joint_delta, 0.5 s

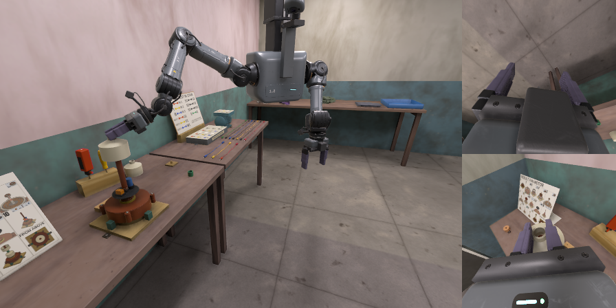R joints -14 122 -32 93 -38 -40 -4, 366 -859 1161, 21 -90 -37, -97 -23 1, 28. L joints 24 -10 -40 90 19 -115 27, 461 -44 949, 0 0 -100, 7 -100 0, 94. Torso joints 486. Base. Camera 1197 -672 1374, -88 28 -38, 31 95 -3

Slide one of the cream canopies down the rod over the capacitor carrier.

R509503512454490641466472 L499500500500500500500500 B500500500
